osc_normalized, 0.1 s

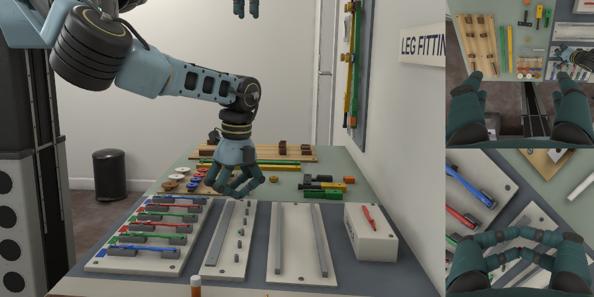R 427 -131 18, -5 6 -100, 75 67 0, 0, tips 19 -7 108, 19 7 109, -19 8 109, -19 -8 109. L 434 126 409, 0 0 -100, 0 -100 0, 112, tips 19 66 131, 19 -66 131, -19 -66 131, -19 66 131. Base. Camera 515 -957 316, -13 97 -23, 99 13 -1

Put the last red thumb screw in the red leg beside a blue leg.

[-0.098, -0.034, 0.011, 0.002, 0.000, 0.282, 1.00, 0.000, 0.000, 0.000, 0.000, 0.000, 0.000, 0.000, 0.000, 0.000, 0.000, 0.000, 0.000, 0.000, 0.000, 0.000, 0.000, 0.000, 0.000, -1.00, 0.000, 0.000, 0.000, 0.000, 0.000, 0.000, 0.000, 0.000, 0.000, 0.000, 0.000, 0.000, 0.000, 0.000, 0.000]
